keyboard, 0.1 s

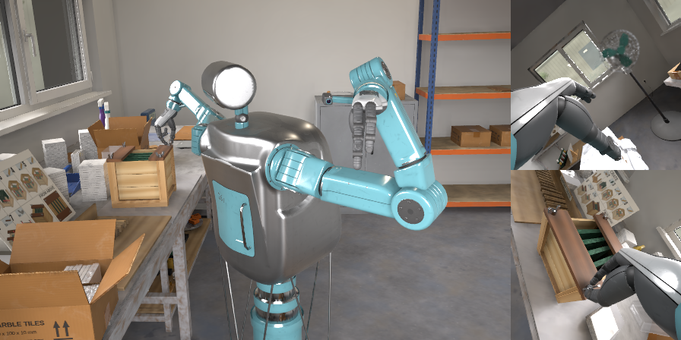R -383 448 2048, 12 99 6, -88 14 -45, 2, tips 15 34 124, 16 59 125, 6 44 68. L 174 218 839, -16 85 -50, 11 51 85, 96, tips 15 12 123, 21 -106 124, 4 -106 125. Base. Camera 666, -1 27 96, 100 3 0

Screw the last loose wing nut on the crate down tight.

R> e1 x2
